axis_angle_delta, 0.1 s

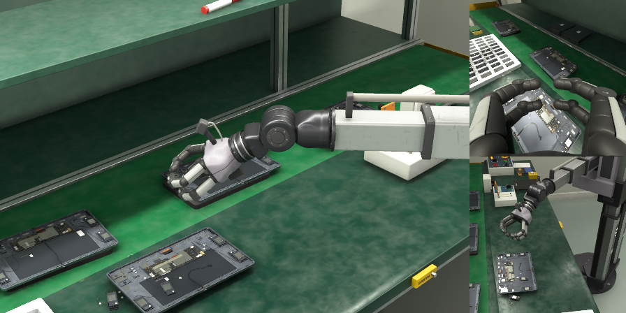R 64 983 217, 2 85 -52, 100 2 7, 17, tips 18 -17 131, 18 16 130, -18 16 130, -18 -16 130. Camera -1164 749 978, 87 8 -49, 8 -100 -2

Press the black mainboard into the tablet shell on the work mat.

position: 0.0 0.0 -2.5; rotation: 1.00 -0.05 0.00 0.9; thumb: 0.0 0.0 -0.1; index: 0.0 0.0 0.0; middle: 0.0 0.0 0.0; ring: 0.0 0.0 0.0
